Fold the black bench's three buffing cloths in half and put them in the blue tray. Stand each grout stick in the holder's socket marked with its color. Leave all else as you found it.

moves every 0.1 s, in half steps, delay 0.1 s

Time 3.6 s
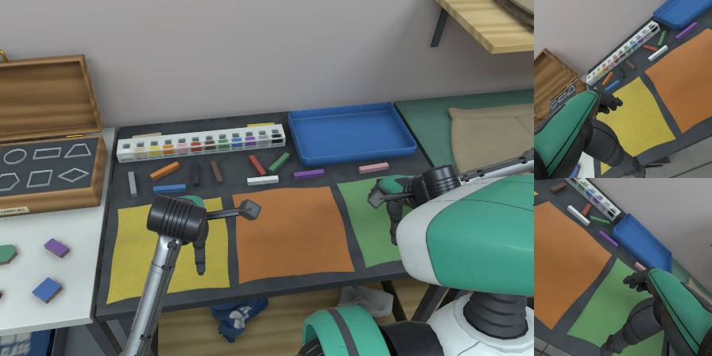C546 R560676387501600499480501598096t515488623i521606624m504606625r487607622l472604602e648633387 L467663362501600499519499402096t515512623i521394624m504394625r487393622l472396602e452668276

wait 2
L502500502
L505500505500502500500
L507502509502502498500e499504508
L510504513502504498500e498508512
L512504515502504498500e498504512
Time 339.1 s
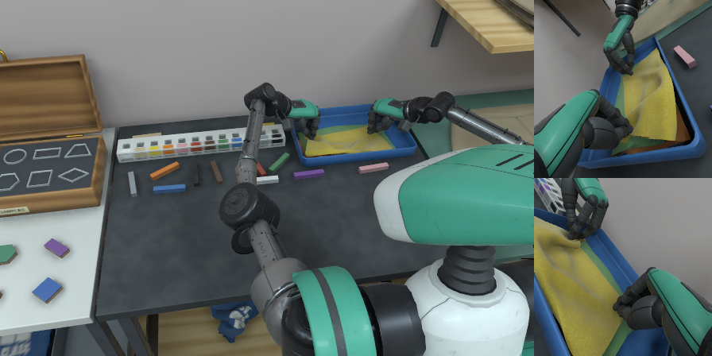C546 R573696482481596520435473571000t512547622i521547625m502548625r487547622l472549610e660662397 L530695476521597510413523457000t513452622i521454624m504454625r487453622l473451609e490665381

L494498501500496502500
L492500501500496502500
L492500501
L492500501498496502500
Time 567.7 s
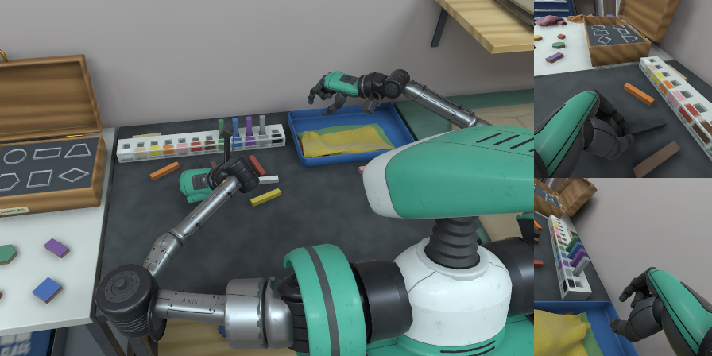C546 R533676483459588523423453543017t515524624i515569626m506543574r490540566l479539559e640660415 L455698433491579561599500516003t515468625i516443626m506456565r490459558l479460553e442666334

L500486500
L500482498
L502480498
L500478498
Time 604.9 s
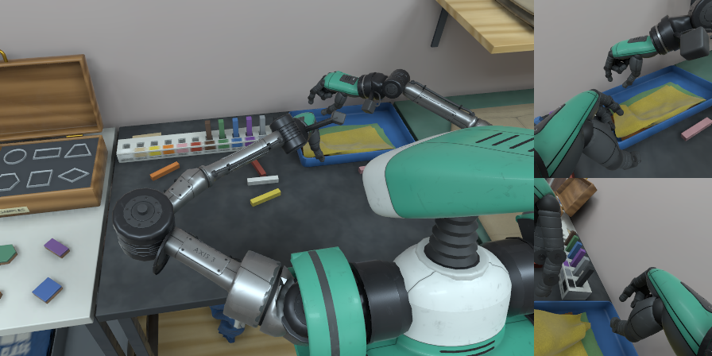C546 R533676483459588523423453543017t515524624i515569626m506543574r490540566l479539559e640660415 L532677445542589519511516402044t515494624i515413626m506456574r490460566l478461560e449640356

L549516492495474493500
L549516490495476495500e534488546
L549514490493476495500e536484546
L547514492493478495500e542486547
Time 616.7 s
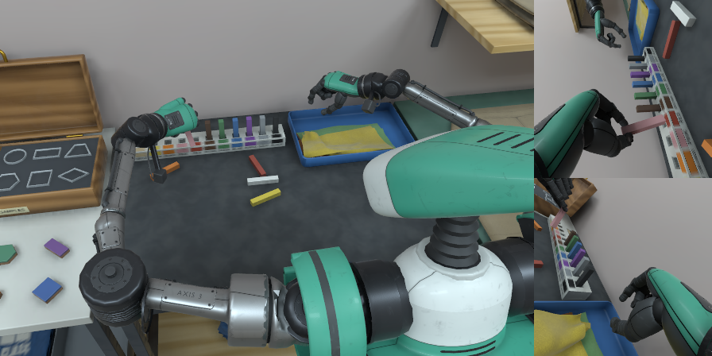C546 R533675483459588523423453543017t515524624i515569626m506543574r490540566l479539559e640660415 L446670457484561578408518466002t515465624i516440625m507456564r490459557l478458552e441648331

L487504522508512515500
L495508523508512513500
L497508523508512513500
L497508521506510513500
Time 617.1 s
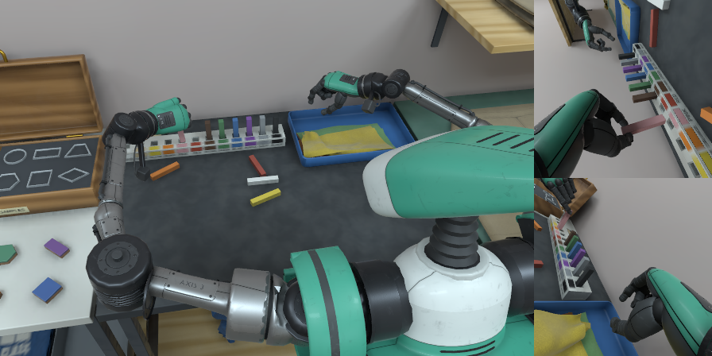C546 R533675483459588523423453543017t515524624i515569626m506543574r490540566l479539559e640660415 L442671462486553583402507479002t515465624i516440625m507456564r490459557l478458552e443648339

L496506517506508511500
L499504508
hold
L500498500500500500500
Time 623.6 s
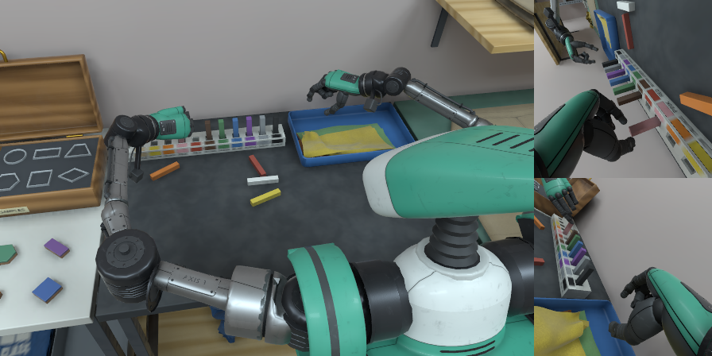C546 R534675484461589523420455539035t515512624i515582626m506543575r490540566l479539559e639660415 L442677464489550586401496489012t515472625i516433626m506457574r490460566l478461559e443652342

R513492506505492489500t500482500i500517500 L502482484
R513490506507490489500t500485499i500512500 L504482485500500498500
R515490508509490489500i501508499 L513482490495496495500
R515492508506488487500 L526482497491494489500
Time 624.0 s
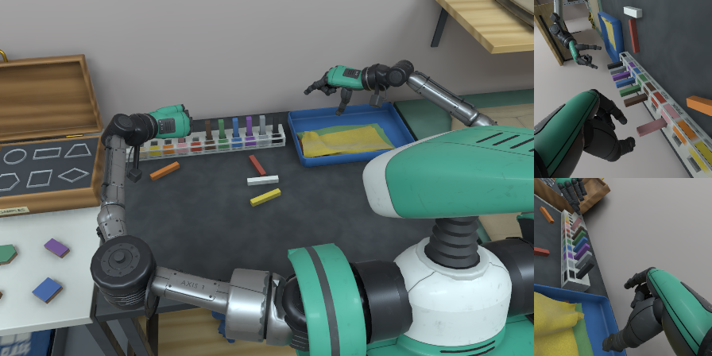C546 R537673486466591525414459532062t515494624i515599625m506543575r490540566l479539559e638659415 L442673461489551586401497489012t515472625i516433626m506457574r490460566l478461559e442652339

R515490508506488487500 L534480500488492483500
R513490508509488489500i500501500 L538480501485490480500
R515490508509490489500 L543480502485490478500
R515492508506490487500 L547480504483490476500
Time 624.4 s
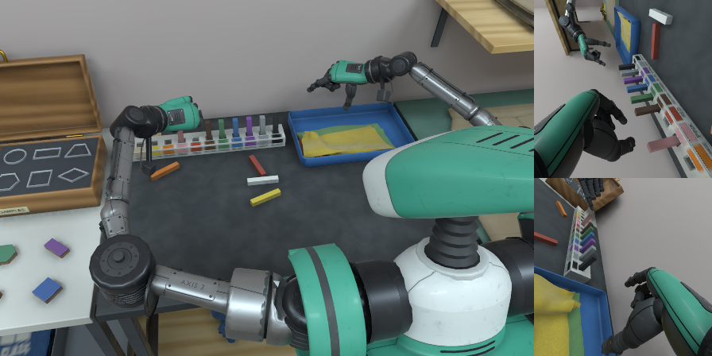C546 R540671488472592528408466520066t515492624i515602625m506543575r490540566l479539559e636656416 L451669461491561578402511481012t515472625i516433626m506457574r490460566l478461559e442650339

R515492508506488487500 L547480504481488474500
R513492506507488489500 L549482506481488474500
R513492506507490489500 L551482505483488476500e504484512
R513494506507492489500 L551484505483488476500
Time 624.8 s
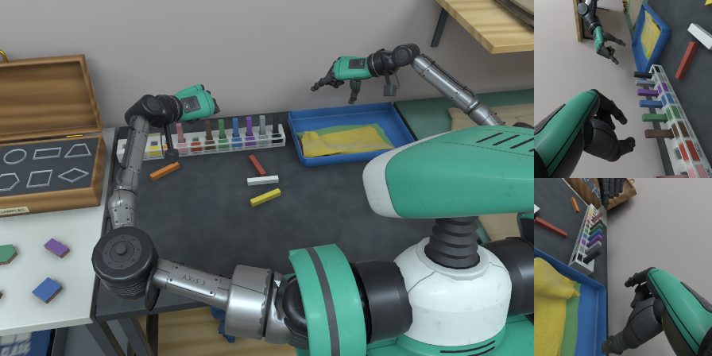C546 R543670489477593530405473511066t515492624i515602625m506543575r490540566l479539559e634654416 L461666462497572569407524471012t515472625i516433626m506457574r490460566l478461559e443649341

R513496506507492491500 L547484506483488476500
R511496507507490489500 L547490508483488476500
R511496509507490489500 L550496512483488478500
R513494506507490489500 L554502513483490480500
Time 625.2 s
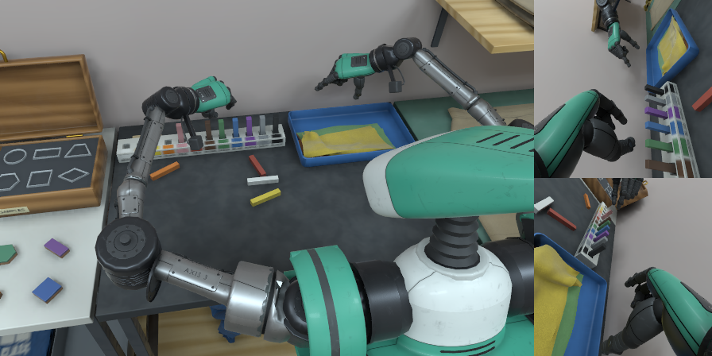C546 R546670491482593533402480503066t515492624i515602625m506543575r490540566l479539559e632652416 L472664463504580559416535459012t515472625i516433626m506457574r490460566l478461559e444646344

R515496506505490489500 L558506513485490480500
R513496506505490489500 L560506514485490480500e509490519
R511496507507490489500 L561508516485490480500e511486523
R513496506507490489500 L563508516485490480500e511490523
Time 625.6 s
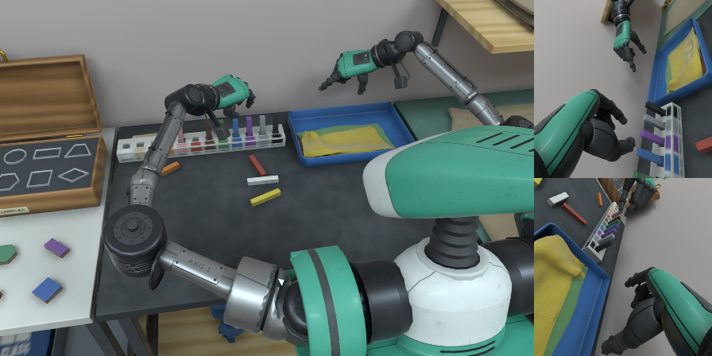C546 R549669493486592536401487495066t515492624i515602625m506543575r490540566l479539559e629650416 L485666466513586550426541448012t515472625i516433626m506457574r490460566l478461559e446644349

R513496506507492491500 L560510514485490480500e511492523
R511498507505492491500 L556512515485492480500e513490524
R509496507505492491500 L552508515487492481500
R508496503505492491500 L548508512490492485500
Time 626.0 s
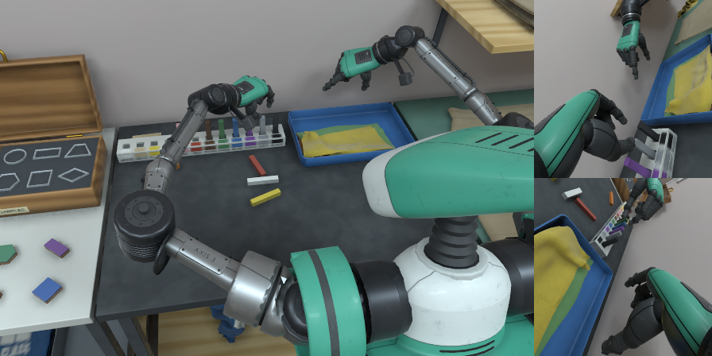C546 R552668495490592539401495487066t515492624i515602625m506543575r490540566l479539559e627648417 L498668470523588541436546438012t515472625i516433626m506457574r490460566l478461559e449642355

R508500503505494493500 L544510510490492487500
R506498503503496496500 L536506509492494489500
R506498503501498496500 L521502505495496493500
hold
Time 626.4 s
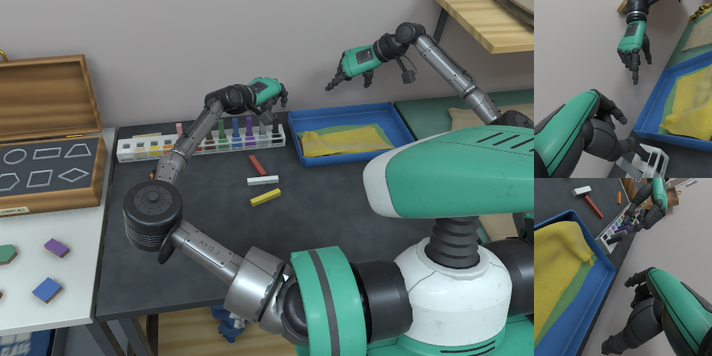C546 R553668495492591541401499483066t515492624i515602625m506543575r490540566l479539559e625647416 L507670472529588536444547432012t515472625i516433626m506457574r490460566l478461559e451640359

hold
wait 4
R500498498
hold
hold
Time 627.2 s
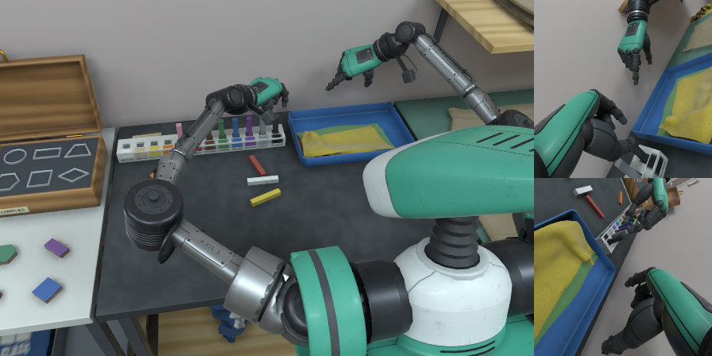C546 R554668495493591541401500483066t515492624i515602625m506543575r490540566l479539559e625646416 L507670472530588536445547431012t515472625i516433626m506457574r490460566l478461559e452640360

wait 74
B500503500
B500510500
B500518500
B500525500
L496500499 B500531500
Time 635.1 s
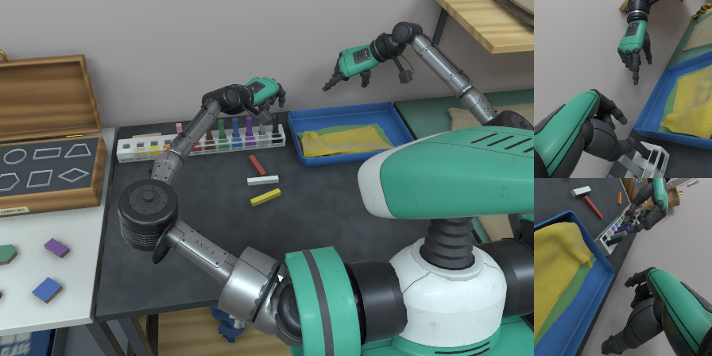C546 R550668495493591541401500483066t515492624i515602625m506543575r490540566l479539559e621646416 L504670471529589536444546431012t515472625i516433626m506457574r490460566l478461559e447640359

B500538500
B500545500
B500550500
B500555500
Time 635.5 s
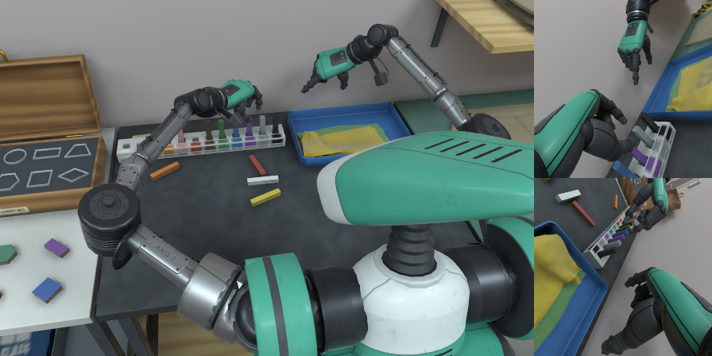C546 R534668492493591541401500483066t515492624i515602625m506543575r490540566l479539559e605646413 L488670468529589536444547431012t515472625i516433626m506457574r490460566l478461559e431640356

B500560500
B500563500
B500565500
B500568500
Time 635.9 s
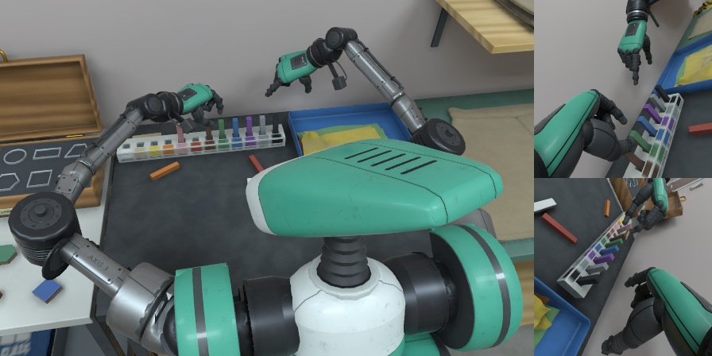C546 R505668487493591541401500483066t515492624i515602625m506543575r490540566l479539559e573646407 L458670463530588536445547431012t515472625i516433626m506457574r490460566l478461559e399640350

B500569500
B500569500
B500569501
B500567500
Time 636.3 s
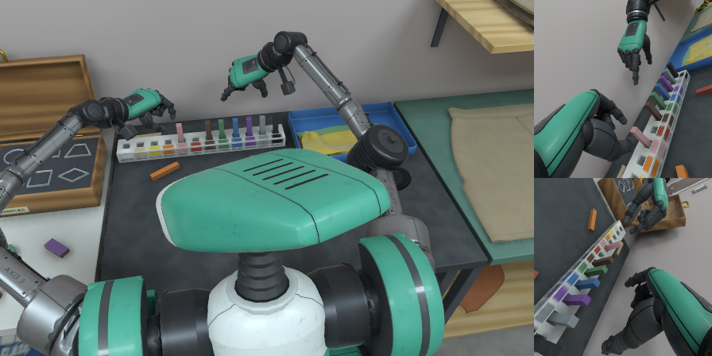C546 R478668482493591541401500483066t515492624i515602625m506543575r490540566l479539559e550646403 L432670458530588536445547431012t515472625i516433626m506457574r490460566l478461559e377640346

B500564500
B500561500
B500558500
B500553500
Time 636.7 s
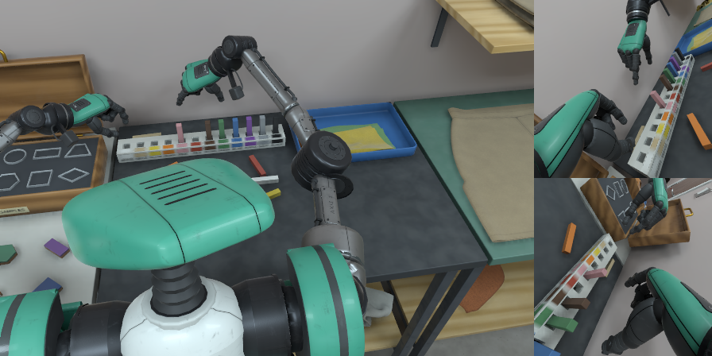C546 R450668477493591541401500483066t515492624i515602625m506543575r490540566l479539559e522646398 L404670453530588536445547431012t515472625i516433626m506457574r490460566l478461559e349640341

B500548500
B500542500
B500535500
B500528501
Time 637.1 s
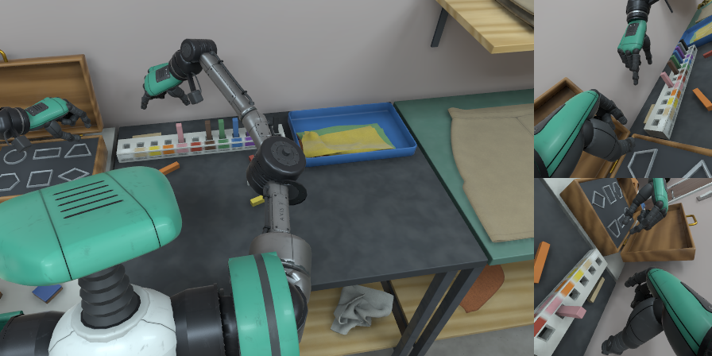C546 R429668473493591541401500483066t515492624i515602625m506543575r490540566l479539559e501646394 L383670449530588536445547431012t515472625i516433626m506457574r490460566l478461559e328640337

B500522500
B500514500
B500506500
hold
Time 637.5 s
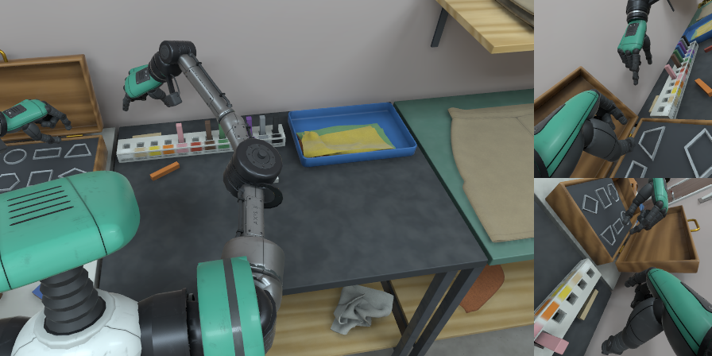C546 R419668471493591541401501483066t515492624i515602625m506543575r490540566l479539559e491646392 L373670448530588536445547431012t515472625i516433626m506457574r490460566l478461559e318640335

hold
hold
hold
hold
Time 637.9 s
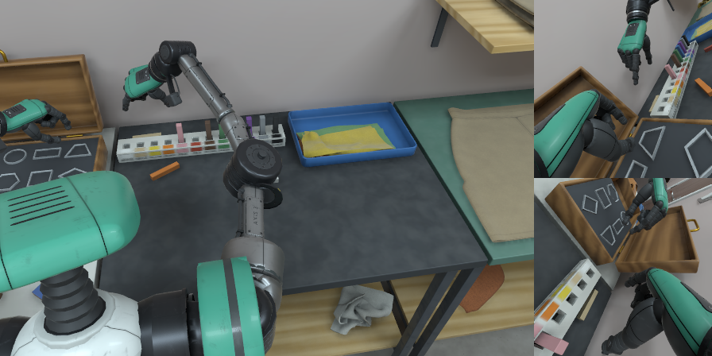C546 R420668471493591541401500483066t515492624i515602625m506543575r490540566l479539559e491646392 L373670448530588536445547431012t515472625i516433626m506457574r490460566l478461559e318640335

hold
hold
hold
hold
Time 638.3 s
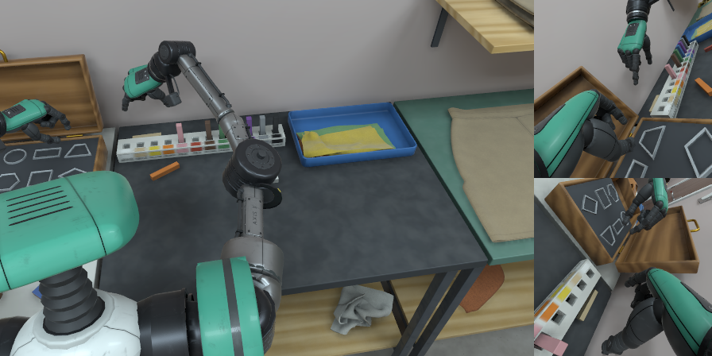C546 R420668471493591541401500483066t515492624i515602625m506543575r490540566l479539559e491646392 L373670448530588536445547431012t515472625i516433626m506457574r490460566l478461559e318640335

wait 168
R494510503
R489522508498500500500
R485530512496500501500
R484534514496500501500
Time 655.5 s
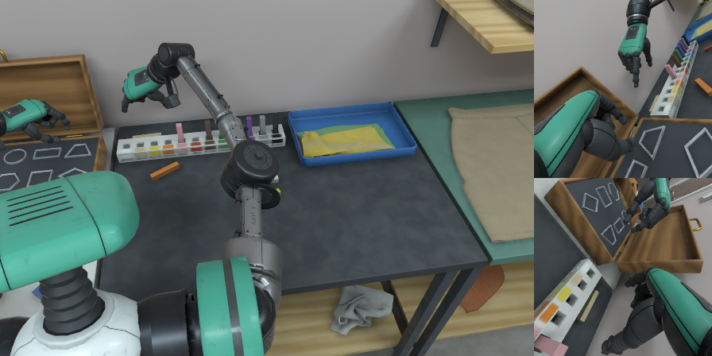C546 R418670472493591541401500483066t515492624i515602625m506543575r490540566l479539559e489647392 L373670448530588536445547431012t515472625i516433626m506457574r490460566l478461559e318640335

R485534512496500501500
R487532510
R491530507498502500500
R495530505
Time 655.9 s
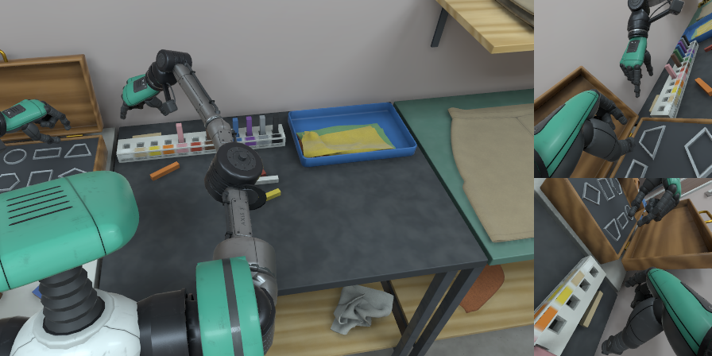C546 R415678474492592538402499483066t515492624i515602625m506543575r490540566l479539559e482649392 L373670448530588536445547431012t515472625i516433626m506457574r490460566l478461559e318640335

R494530503
R496530503498500498500
R496528503
R496526503
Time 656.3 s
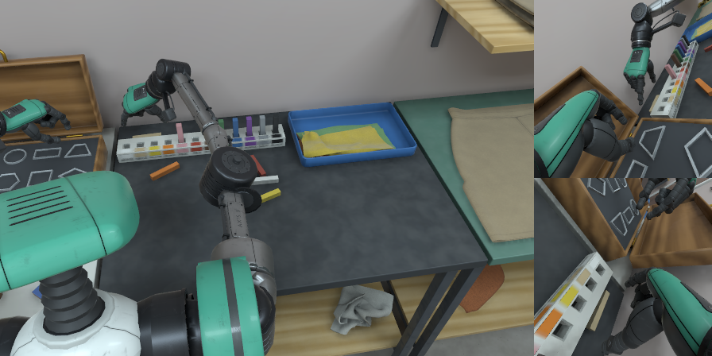C546 R414685475493593536401499483066t515492624i515602625m506543575r490540566l479539559e479651392 L373670448530588536445547431012t515472625i516433626m506457574r490460566l478461559e318640335

R498522502
R498518502
R498510500
hold
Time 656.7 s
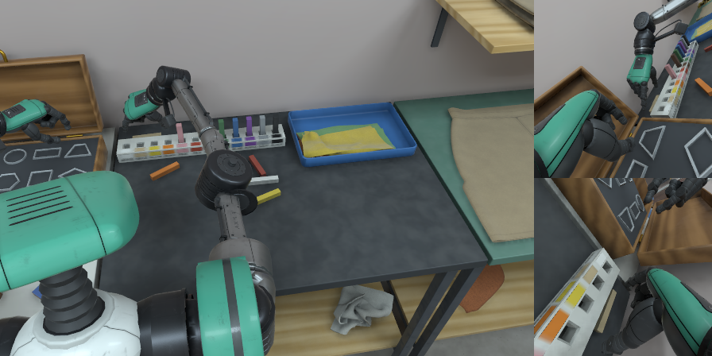C546 R413690476493593536401499484066t515492624i515602625m506543575r490540566l479539559e477653392 L373670448530588536445547431012t515472625i516433626m506457574r490460566l478461559e318640335

hold
hold
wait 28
R500504500
R500512500
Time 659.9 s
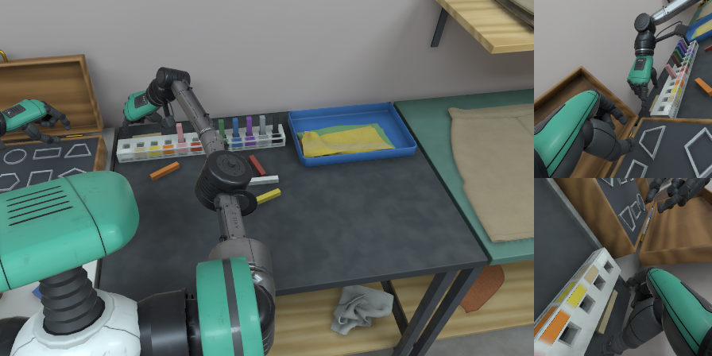C546 R413691476493593536401499484066t515492624i515602625m506543575r490540566l479539559e477653392 L373670448530588536445547431012t515472625i516433626m506457574r490460566l478461559e318640335

R500516500
R502516500
R502512500
R500508500
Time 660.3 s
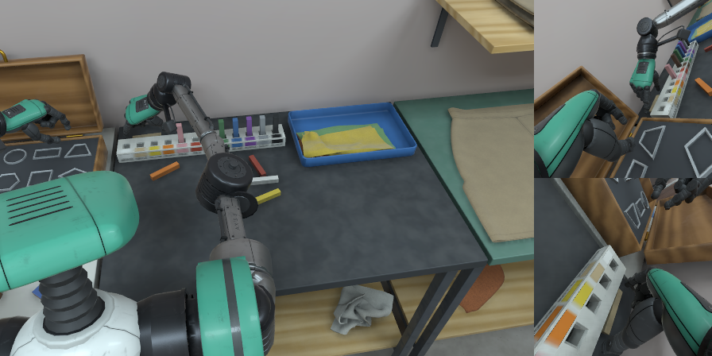C546 R413695476493593536401499484066t515492624i515602625m506543575r490540566l479539559e477655392 L373670448530588536445547431012t515472625i516433626m506457574r490460566l478461559e318640335

R500508498
R500508498
R500508500
R498508500
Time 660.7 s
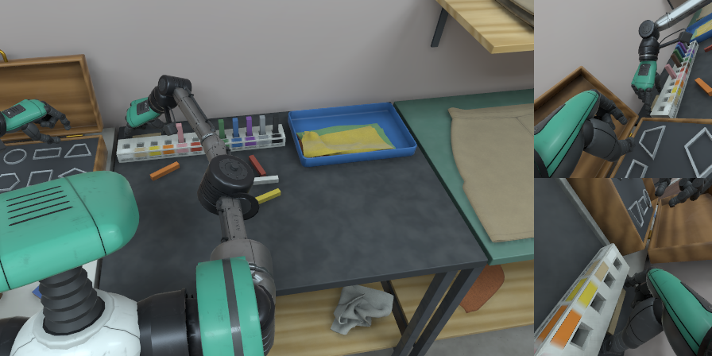C546 R413696476493593536401499484066t515492624i515602625m506543575r490540566l479539559e478656392 L373670448530588536445547431012t515472625i516433626m506457574r490460566l478461559e318640335

R500506498
R502504498
R502502500
hold
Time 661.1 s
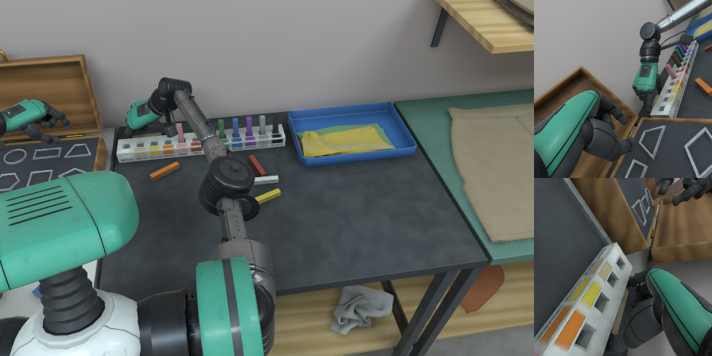C546 R413698476493593536401499484066t515492624i515602625m506543575r490540566l479539559e478657392 L373670448530588536445547431012t515472625i516433626m506457574r490460566l478461559e318640335

hold
Rt501506501i500495501
Rt501511501i500489501
Rt500509501
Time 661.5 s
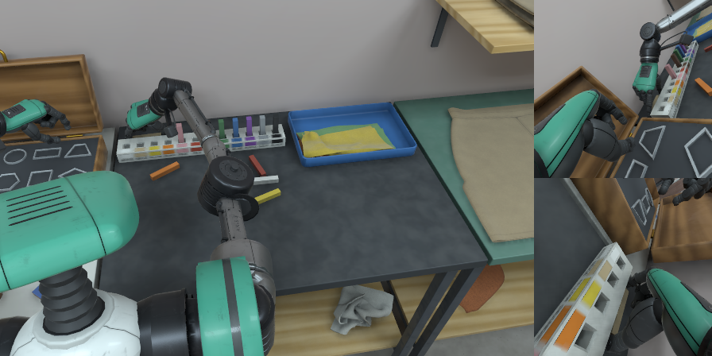C546 R413698476493593536401499484061t515495624i515599625m506543575r490540566l479539559e478657392 L373670448530588536445547431012t515472625i516433626m506457574r490460566l478461559e318640335

Rt500505501i500496501m500500499r500500499
Rt500509501i500492501m500500497r500500497l500500498
Rt500515501i500486501
Rm500500497r500500497l501500497
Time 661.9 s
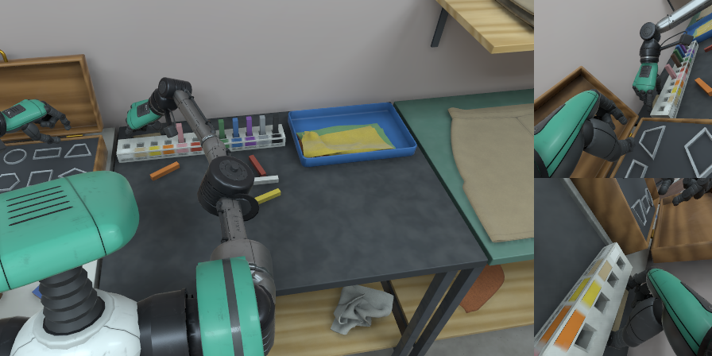C546 R413698476493593536401499484051t515501625i515592626m506543573r490540564l479539558e478657392 L373670448530588536445547431012t515472625i516433626m506457574r490460566l478461559e318640335

Rm500500497r500500497
Rt501513500m500500497r500500497l501501498
Rm500500497r500500497l500500498
Rm500500497r500500497l500500498
hold
Rm500500497r500501498l500501498
